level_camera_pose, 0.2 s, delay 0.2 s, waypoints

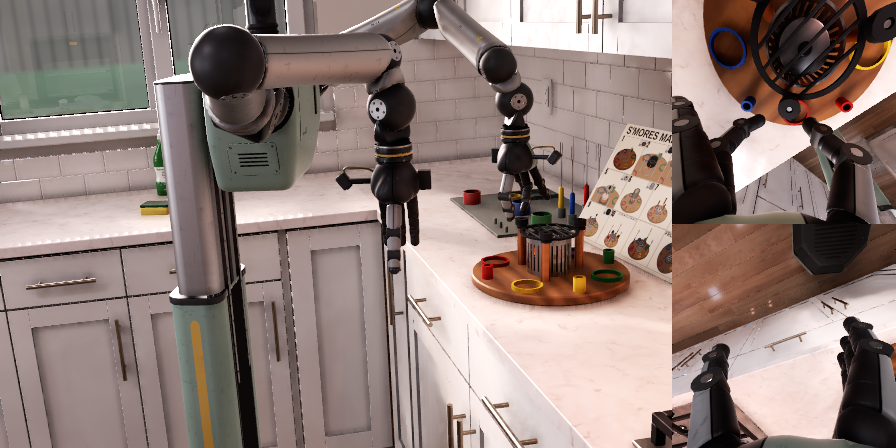R 76 381 1255, 0 100 0, 15 0 99, 126, tips 0 -75 145, 23 74 147, 0 74 147, -23 74 147. L 358 432 1659, 1 100 0, -62 1 -78, 43, tips 0 31 145, 23 -100 131, 0 -30 147, -23 -102 129. Base. Camera 573, -2 26 97, 100 7 0
R519595564500600500515500599126t500500500i500500500m500500500r500500500 L589608665501600500438501422043t500500500i500500500m500500500r500500500 B500500500

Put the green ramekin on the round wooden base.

L593605688509600497456501410066t500512500i500497497m500489499
